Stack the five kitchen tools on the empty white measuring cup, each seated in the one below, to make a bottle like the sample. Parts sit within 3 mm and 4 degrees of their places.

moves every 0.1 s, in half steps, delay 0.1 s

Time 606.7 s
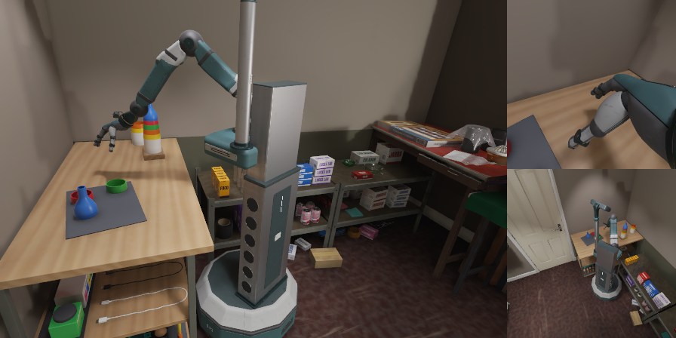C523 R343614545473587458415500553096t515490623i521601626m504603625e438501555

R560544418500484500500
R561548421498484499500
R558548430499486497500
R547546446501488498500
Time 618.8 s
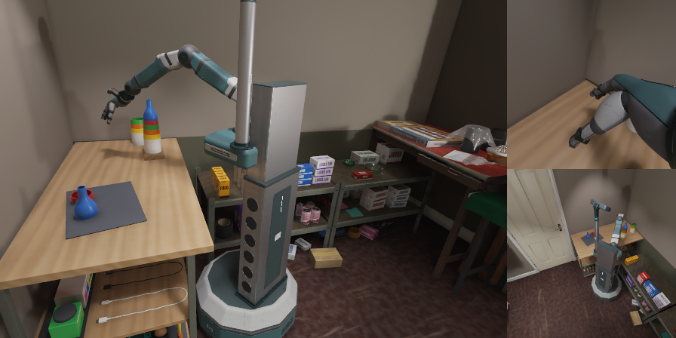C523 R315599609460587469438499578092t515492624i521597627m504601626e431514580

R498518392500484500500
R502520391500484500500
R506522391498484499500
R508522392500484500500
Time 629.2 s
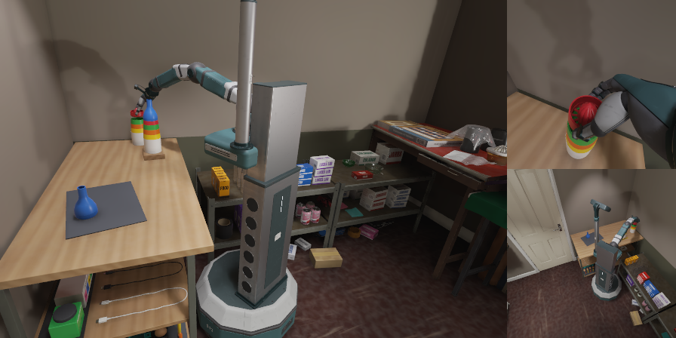C523 R331601677453587484468500595070t515503625i521587626m504589625e435534607

R500518500
R500512500
R500510500
R500508500
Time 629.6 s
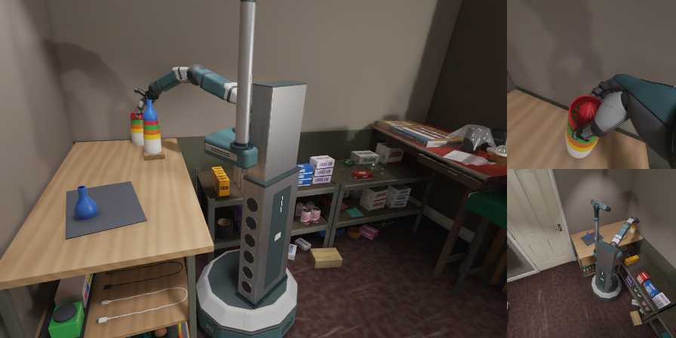C523 R330606677453587484468500595070t515503625i521587626m504589625e434536607

R500506500
R502506501
hold
hold
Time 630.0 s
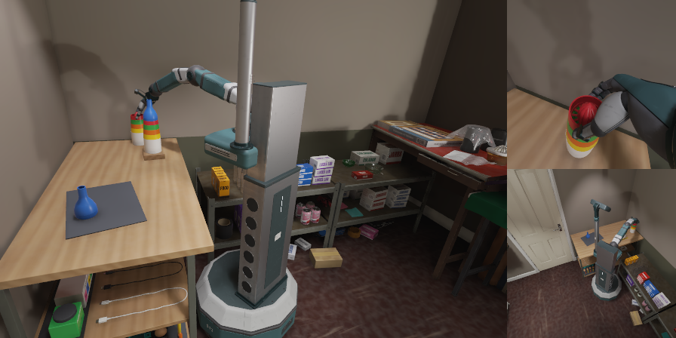C523 R330607677453587484468500595070t515503625i521587626m504589625e434537607

hold
Rt500507500i500495500m500498500
R500500500t499500500i500499500m500499500
Rt500498500i500502500m500502500
Rt500496500i500504500m500505500
Rt500492500i500511500m500511500
Rt500492500i500510500
Rt500497500m500506500
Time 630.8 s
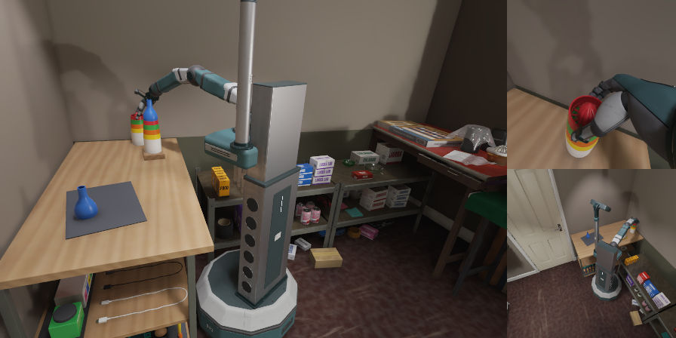C523 R331607677453587484468500595080t515498625i521592626m504594625e434537607

hold
hold
R500498500
R500490500t500499499
R499478497
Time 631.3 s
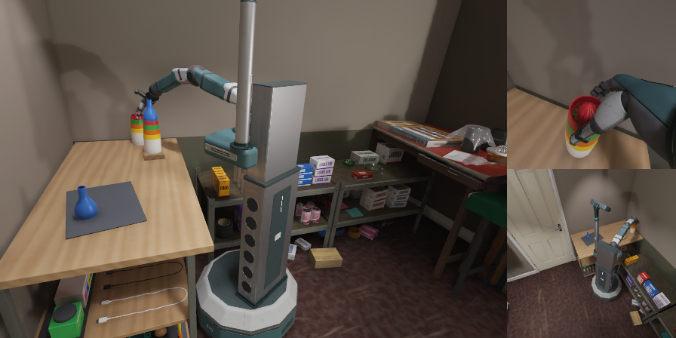C523 R331607677453587484468500595090t515495625i522599626m504600625e434537607

R496462488500498500500
R493444474500496500500
R487438450500494500500
R481446424500490500500
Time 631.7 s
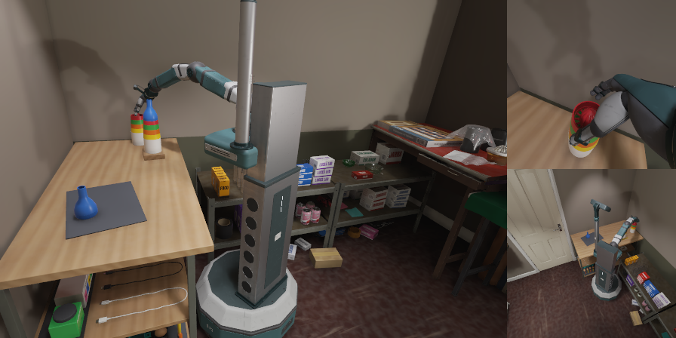C523 R330599674453587483466500594090t515494624i521599626m504600625e435531606

R476458407500488500500
R475472400500486500500
R478482397498486499500
R480490393498486499500
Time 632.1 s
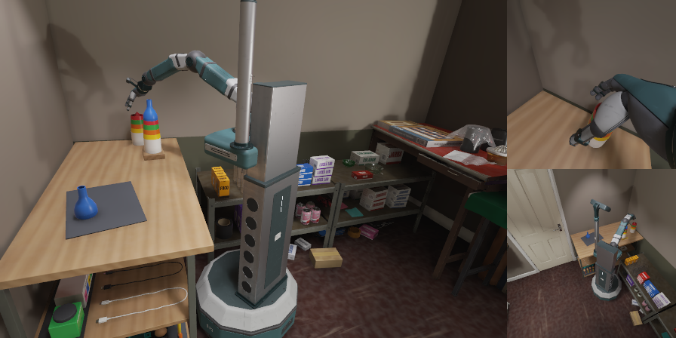C523 R325590655454586480458499591091t515494624i521599626m504600625e436519597

R480494391500484500500
R482498392501484498500
R487502392499484497500
R489504391498484499500
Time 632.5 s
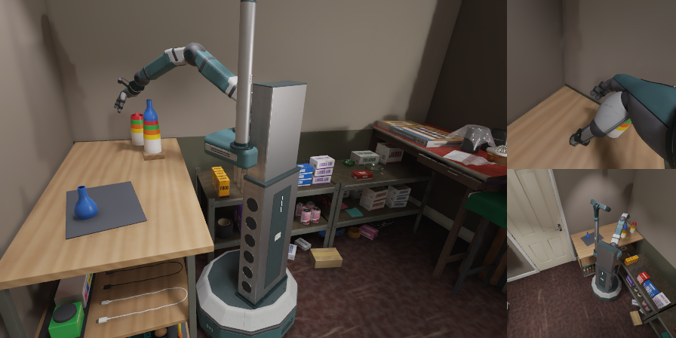C523 R322588632457587474448499585091t515494624i521599626m504600625e436512587

R492506389500484500500
R494506390500484500500
R498508390498484499500
R500508390498484499500
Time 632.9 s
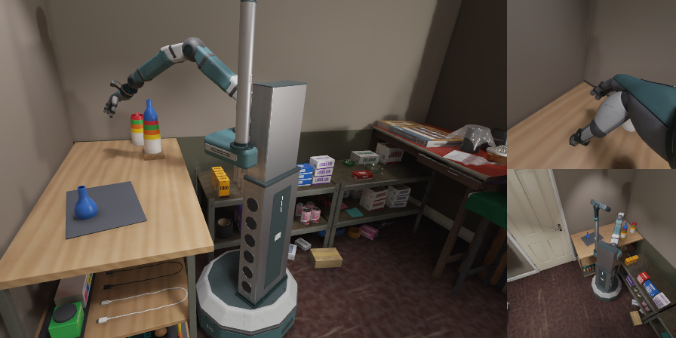C523 R320590608461587470438500579091t515494624i521599626m504600625e437507579

R502510391500484500500
R505512390500484500500
R509514390500484500500
R511512390500484500500
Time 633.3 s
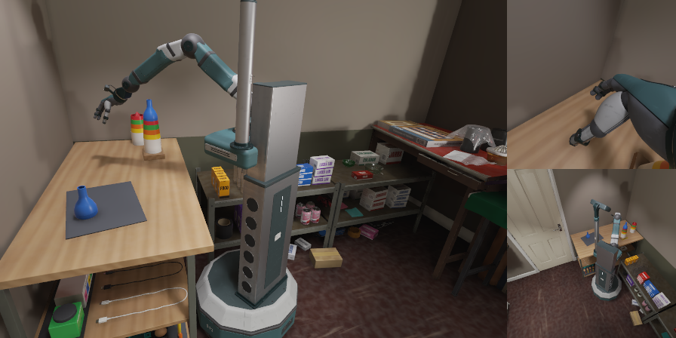C523 R322592582465587464428500569091t515494624i521599626m504600625e438503568

R515512392500484500500
R516514393500482500500
R519514391500482500500
R522514390498482499500
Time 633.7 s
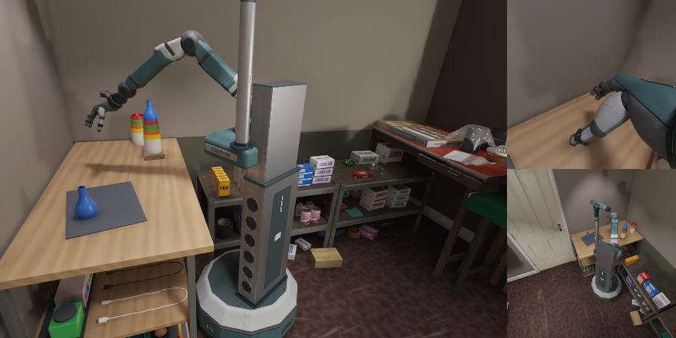C523 R325595562469587461421499561091t515494624i521599626m504600625e438501562

R525514394498484499500
R526516394498482499500
R529516393500482500500
R531516394500482500500
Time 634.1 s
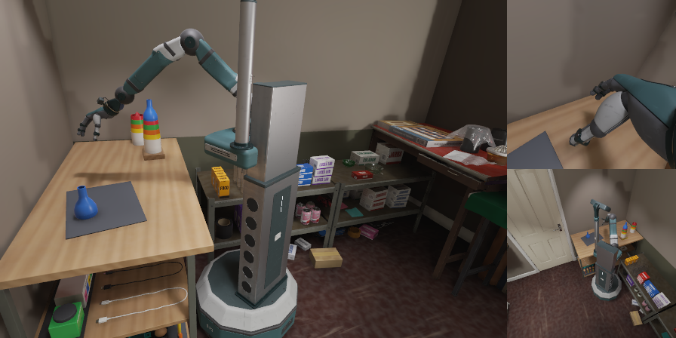C523 R331599536475587456413500548091t515494624i521599626m504600625e440500552

R534514397500482500500
R536514398500482500500
R538514397498482499500
R540518398499482497500
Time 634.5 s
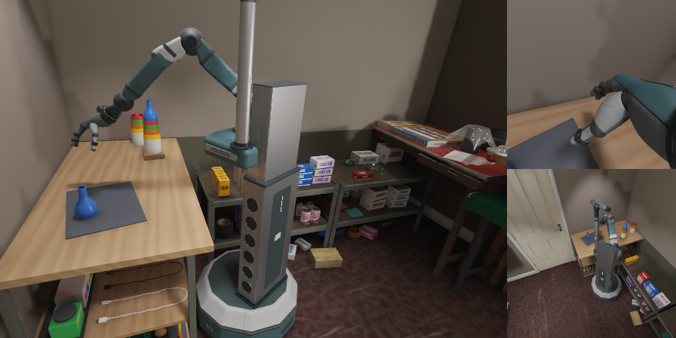C523 R338602517481587454407499537091t515494624i521599626m504600625e441500546

R540516399500482500500
R542516398500482500500
R544518399500482500500
R546518400500482500500
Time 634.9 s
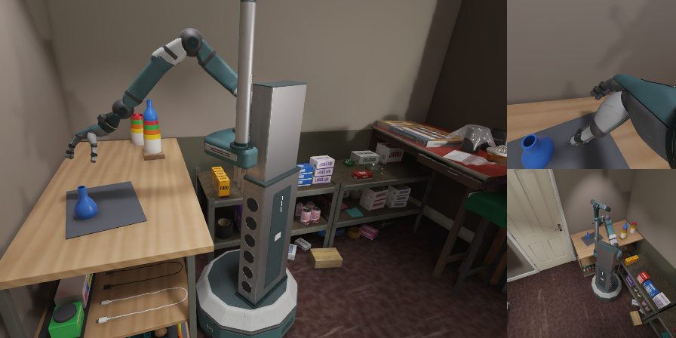C523 R348606492489587451403500522091t515494624i521599626m504600625e442501535

R540520408500482500500
R533520423500486500500
R522520444498490499500
R513516466
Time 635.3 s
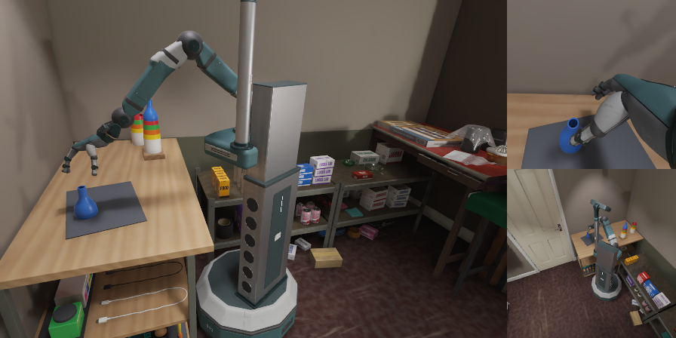C523 R355610476494587451401500512091t515494624i521599626m504600625e443503529

R506512485500498500500
R504506495
hold
hold
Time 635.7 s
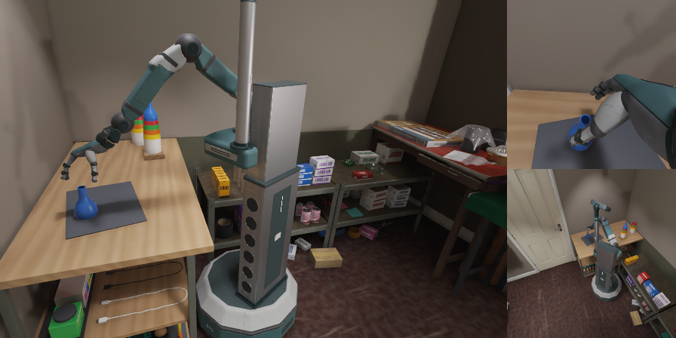C523 R357613471496587450400500509091t515494624i521599626m504600625e442505527

hold
R500512500t500513500i500489500m500488500
R499526497
R499540497500500500500t500513500i500490499m500488500
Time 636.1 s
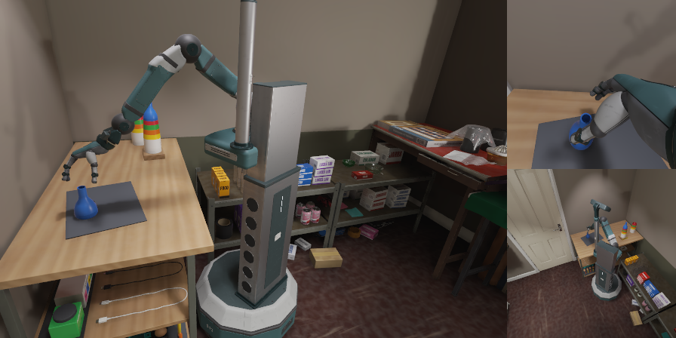C523 R357614471496587450400500509079t515500624i521594626m504594625e442506527

R500548500t500512500i500490500m500488500
R499536502t500513500i500489500m500488500
R499522502t500501500i500496500m500496500
R502510501t500505500i500497500
